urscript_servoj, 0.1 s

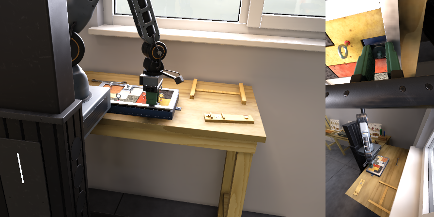R joints 55 24 137 0 19 37, 235 -248 58, 0 0 -100, -100 2 0, 21. Torso joints 515. Base. Camera -794 -443 497, 90 14 -41, 17 -99 4
servoj([0.9548, 0.4133, 2.3907, -0.0040, 0.3391, 0.6444])
rq_move(197)
set_torso([0.515])
set_base([0.000, 0.000, 0.0000])

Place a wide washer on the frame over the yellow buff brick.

servoj([0.9549, 0.4166, 2.3901, -0.0040, 0.3361, 0.6442])
rq_move(170)
set_base([0.000, 0.000, 0.0005])
